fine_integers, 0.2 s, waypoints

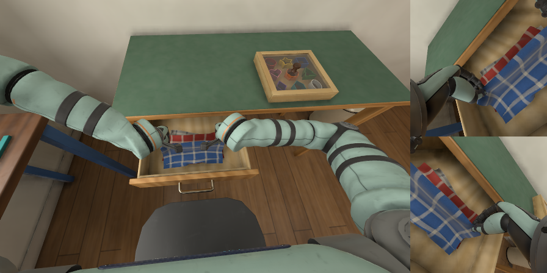R 402 -88 775, -17 0 -99, 99 0 -17, 0, tips 12 39 104, 17 50 105, 4 48 105. L 402 107 775, -16 0 -99, -99 0 16, 0, tips 14 -37 102, 17 -49 104, 3 -45 105. Base. Head -5 50. Camera 186 -7 1255, 45 -6 -89, -9 -100 2
40182,-8771,77504,-21378,-21314,1822,0,1204,3918,10442,1716,5045,10540,366,4805,10497,40231,10653,77516,21343,-21425,-1789,0,1432,-3676,10217,1696,-4926,10441,348,-4511,10470,0,0,0,-877,8716

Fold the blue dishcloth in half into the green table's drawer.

40605,-8809,77140,-21463,-21385,1647,0,1467,5665,9689,1708,3831,10078,329,4280,10222,40642,10625,77072,21380,-21464,-1702,0,1404,-4687,9805,1680,-4060,10125,365,-4013,10292,7,2,0,-883,8711
